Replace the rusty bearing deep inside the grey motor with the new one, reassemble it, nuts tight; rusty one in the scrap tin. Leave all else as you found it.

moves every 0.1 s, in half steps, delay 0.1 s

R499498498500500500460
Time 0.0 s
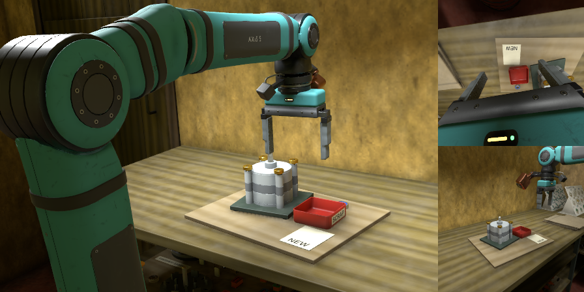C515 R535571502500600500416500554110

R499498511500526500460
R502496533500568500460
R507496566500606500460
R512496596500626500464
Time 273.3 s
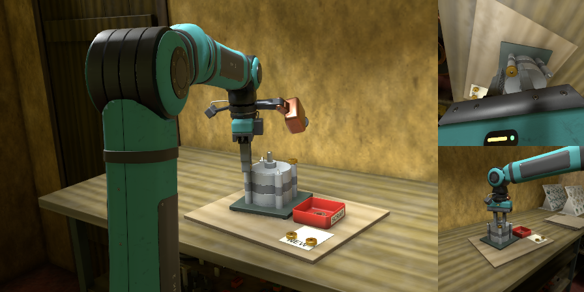C515 R512594556500600500495500600030

R500496497500350500500
R500496497500348500500
R500498497501348502500
R500498497501348502500
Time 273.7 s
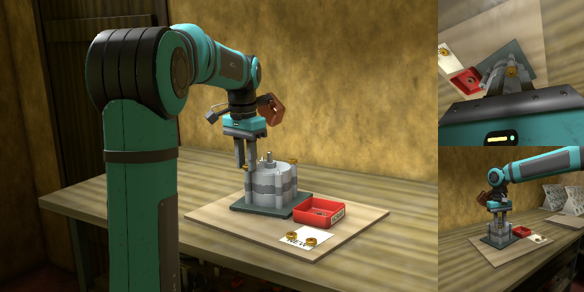C515 R512594556500600500423501563030

R502498499501348502500
R502498499501348502500
R500498497500348500500
R500498497500350500500
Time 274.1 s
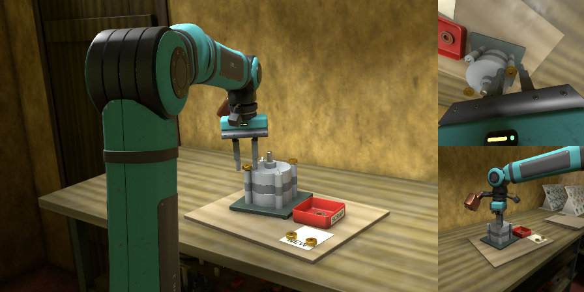C515 R512594556500600500400500495030

R500496497500350500500
R500496497500350500500
R502498499500348500500
R499498498500348500500
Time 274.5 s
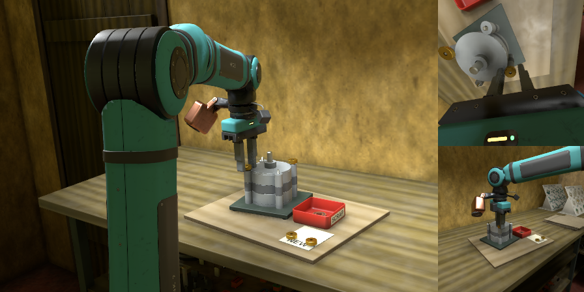C515 R512594556501600500445501417030

R500498500498348501500
R499498498498348501500
R500498497498348501500
R500498497500350500500
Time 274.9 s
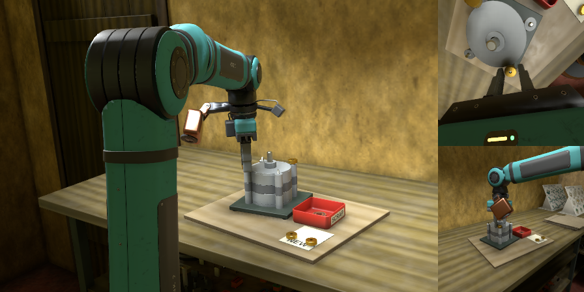C515 R512594556500600500515500401030

R500496497500350500500
R500496497500356500500
R500496497500394500500
hold
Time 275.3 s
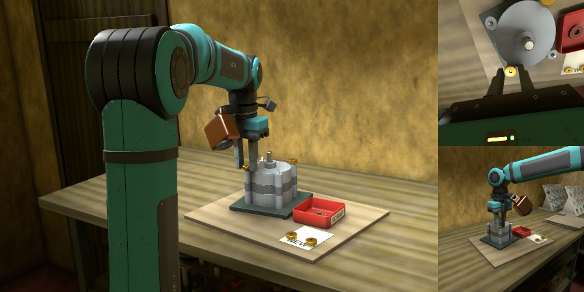C515 R512594556499600500586501449030

hold
hold
hold
hold
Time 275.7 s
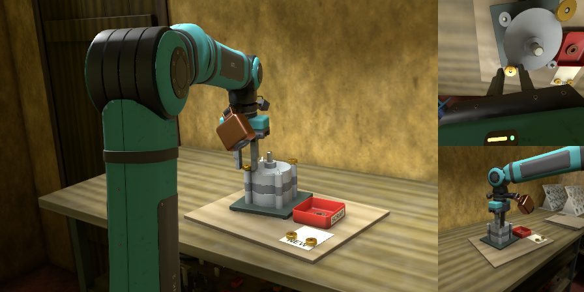C515 R512594556499600500591501458030

R500498500500514500470
R500498500500536500500
R499498498500574500500
R500498497500610500500
R500498497500634500500
